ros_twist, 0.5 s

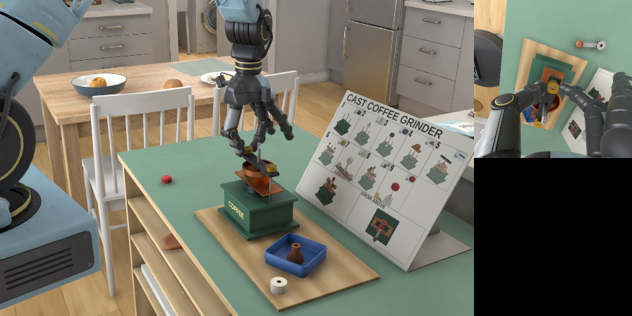R 700 208 970, 0 0 -100, 100 6 0, 20, tips 0 -23 175, 30 112 168, 0 20 178, -30 113 166. Camera -69 -703 1445, 58 71 -39, 78 -63 0

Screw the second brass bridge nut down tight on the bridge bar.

twist: {linear: {x: 0.000, y: 0.000, z: 0.000}, angular: {x: 0.00, y: 0.00, z: -1.89}}
gripper: {position: 0.005}
thumb: {thumb_x: 0.000, thumb_y: 0.000, thumb_z: 0.000}
index: {index_x: 0.000, index_y: -0.010, index_z: 0.006}
middle: {middle_x: 0.000, middle_y: 0.000, middle_z: 0.000}
ring: {ring_x: 0.000, ring_y: -0.024, ring_z: 0.013}
